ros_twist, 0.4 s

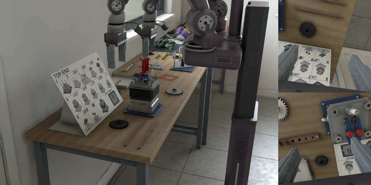R 348 -26 285, 0 0 -100, 0 100 0, 94. L 357 353 332, 0 0 -100, 0 100 0, 94. Base. Camera -159 1514 694, 32 -88 -36, -94 -34 0

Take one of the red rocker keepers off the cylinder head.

right_twist: {linear: {x: 0.002, y: 0.000, z: 0.001}, angular: {x: 0.00, y: 0.00, z: 0.00}}
right_gripper: {position: 0.094}
left_twist: {linear: {x: 0.002, y: -0.001, z: -0.021}, angular: {x: 0.00, y: 0.00, z: 0.00}}
left_gripper: {position: 0.094}
cmd_vel: {linear: {x: 0.000, y: 0.000}, angular: {z: 0.000}}
